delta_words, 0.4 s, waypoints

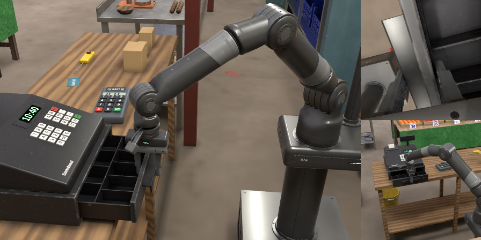R -88 696 921, 0 100 0, -99 0 10, 44. Camera 1620, 0 50 87, 100 0 0

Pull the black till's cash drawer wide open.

R right 98 down 1 near 10 tipaway 0 close 18
